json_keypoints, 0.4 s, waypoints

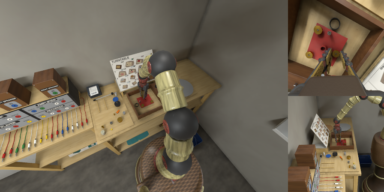R 618 -87 64, -1 0 -100, 86 51 0, 31. Base. Camera 47 160 899, 54 -24 -80, -41 -91 0
{"arm": {"points": [618.4, -86.7, 184.1, 596.0, -99.5, 64.2, 639.5, -73.6, 64.0]}, "base": [0.0, 0.0, 0.000]}

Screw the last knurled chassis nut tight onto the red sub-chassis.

{"arm": {"points": [618.3, -86.6, 184.2, 600.0, -97.0, 64.3, 635.4, -75.9, 64.1]}}
